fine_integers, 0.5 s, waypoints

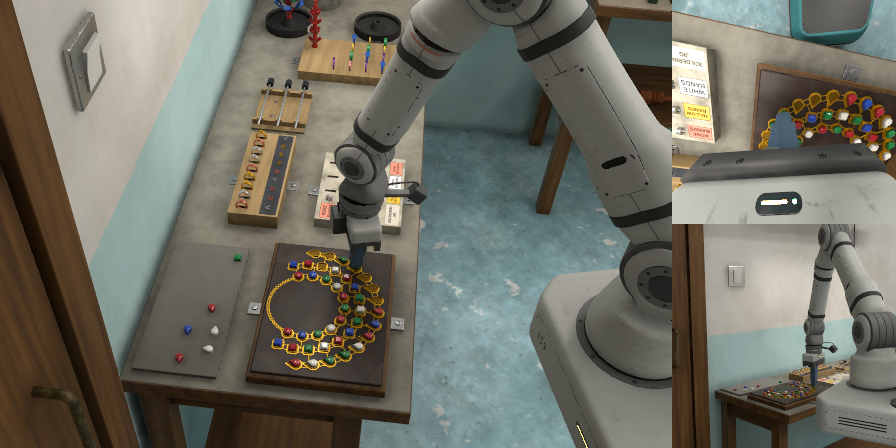R 394 -284 51, 0 0 -100, -1 100 0, 0. Base. Camera 597 565 995, -14 -70 -70, -99 16 3
39436,-28390,5100,-132,31394,-49,0,0,0,0

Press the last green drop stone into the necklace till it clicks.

39438,-28387,3854,-131,31394,-45,7,12,0,0
